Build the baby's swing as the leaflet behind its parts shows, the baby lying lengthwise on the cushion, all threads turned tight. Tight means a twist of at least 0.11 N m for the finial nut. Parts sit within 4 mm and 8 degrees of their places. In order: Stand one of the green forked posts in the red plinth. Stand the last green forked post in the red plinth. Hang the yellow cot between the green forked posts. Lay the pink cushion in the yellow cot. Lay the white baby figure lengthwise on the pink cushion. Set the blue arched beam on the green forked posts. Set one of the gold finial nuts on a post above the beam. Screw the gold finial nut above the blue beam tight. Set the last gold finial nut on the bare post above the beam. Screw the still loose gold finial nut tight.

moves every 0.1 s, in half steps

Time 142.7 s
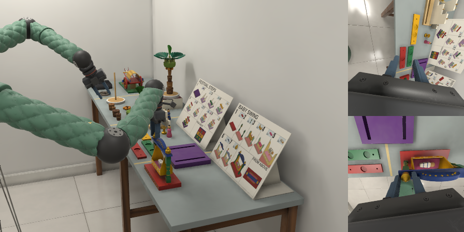C520 R478677679500600500560500420031e447633557 L413651752545588515587453515038e296575825

R499498498500390500500
R499496498500390500500
R497496497500390500500
R497498497500390500500
R499498498500390500500
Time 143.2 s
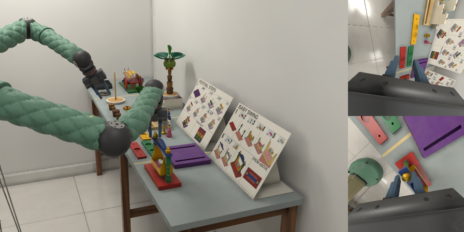C520 R478677679500600500600500508031e448627556 L413651752545588515587453515038e296575825

R499498498500388500500
R499496498500390500500
R499496496500388500500
R499496496500390500500
R499496496500390500500
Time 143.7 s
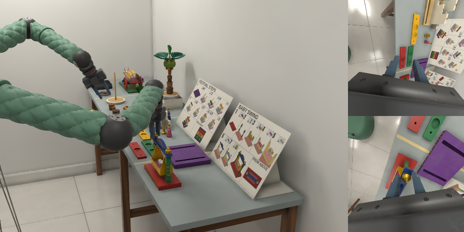C520 R478677679500600500545500589031e450622556 L413651752545588515587453515038e296575825

R499498498500390500500
R499498498500390500500
R499498496500390500500
R499496496500390500500
R499496496500392500500
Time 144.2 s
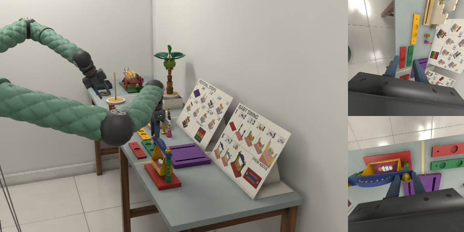C520 R478677679500600500448500585031e451617555 L413651752545588515587453515038e296575825

R499496498500418500500
R499496498500446500500
R497498499500472500500
hold
hold
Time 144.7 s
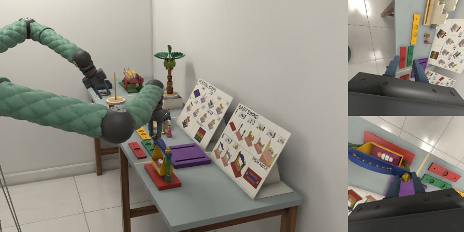C520 R478677679500600500416500554031e451616555 L413651752545588515587453515038e296575825

R499498496500500500469
hold
hold
hold
R499496498500504500500
R499496498500518500500
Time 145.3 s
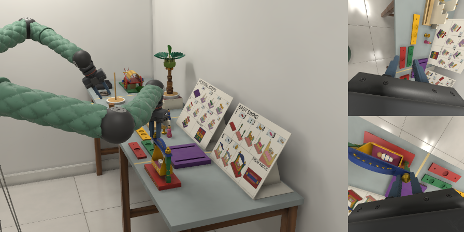C520 R478677679500600500417500555023e451616555 L413651752545588515587453515038e296575825

R499498498500538500500
R499498496500568500500
R499498496502594499500
R499498498502608499500
R499498498500610500500
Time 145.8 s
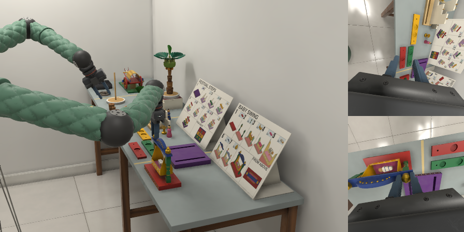C520 R478677679500600501460500591023e450619555 L413651752545588515587453515038e296575825

R499500498500608500500
R499500496500612500500
R499500496500614500500
R499500496500612500500
R499500496500610500500
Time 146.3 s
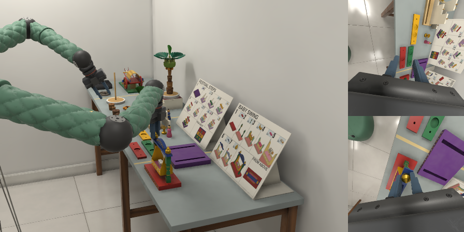C520 R478678679500600500556500583023e449623556 L413651752545588515587453515038e296575825

R499500496501612502500
R499500496501608502500
R499500496500610500500
R499500496500610500500
R497500497500610500500
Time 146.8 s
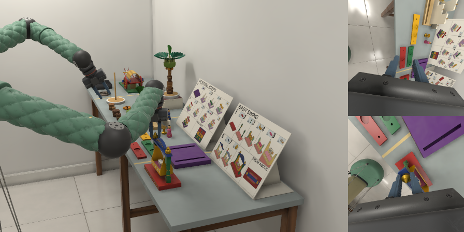C520 R479678679500600500600500496023e448629556 L413651752545588515587453515038e296575825

R497500499500608500500
R497500499500610500500
R499500498501612502500
R499500496501610502500
R497500497500612500500
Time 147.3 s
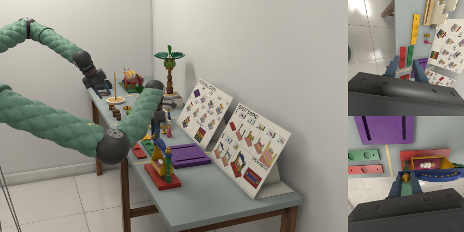C520 R479678679500600501541501409023e446635557 L413651752545588515587453515038e296575825

R497500499500610500500
R499500498500612500500
R499500498500610500500
R497500499500610500500
R497500497500612500500
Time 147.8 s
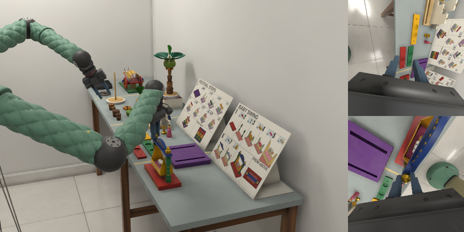C520 R478678679500600500443500418023e444643559 L413651752545588515587453515038e296575825

R497500499501610502500
R497500499501606502500
R499500498500582500500
R497500499500554500510
R497500499500528500508
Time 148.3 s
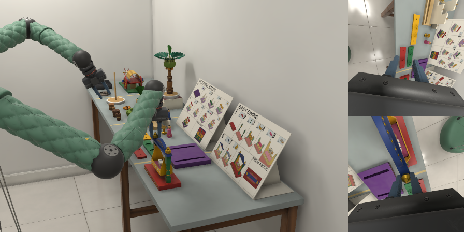C520 R478678679500600500401500484023e441650561 L413651752545588515587453515038e296575825

R497500499500510500500
R497500499500502500500
hold
hold
R499496496
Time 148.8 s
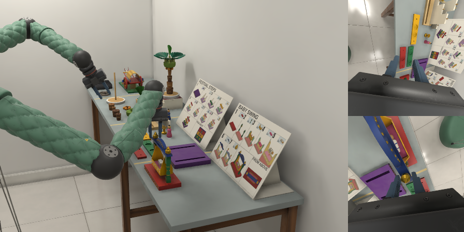C520 R478678679500600500401500489031e440651562 L413651752545588515587453515038e296575825

R499496496
hold
hold
R499496498500482500500
R499496498500460500500
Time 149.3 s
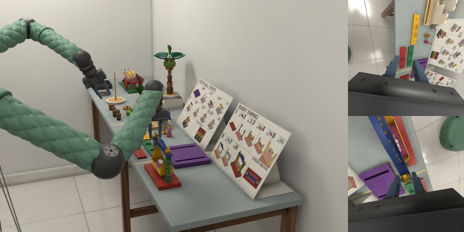C520 R478678679500600500402500480031e441650561 L413651752545588515587453515038e296575825

R499496498500432500500
R499496496500404500500
R499496496500392500500
R499496496502388499500
R499496498502388499500
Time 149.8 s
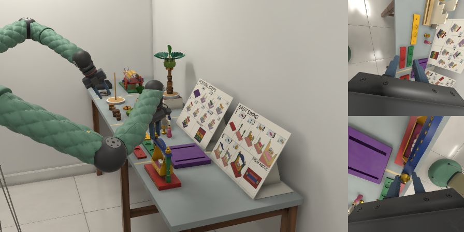C520 R478678679500600500446500416031e444642559 L413651752545588515587453515038e296575825

R499496498500390500500
R497496499500390500500
R499496498500388500500
R499496496500388500500
R499496496500388500500
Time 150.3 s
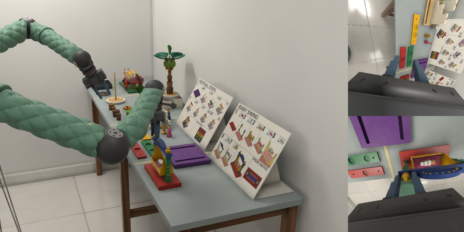C520 R478678679500600500552500414031e446635557 L413651752545588515587453515038e296575825

R499496496502390499500
R499498496500390500500
R499496498500388500500
R497498499500390500500
R499498498500388500500
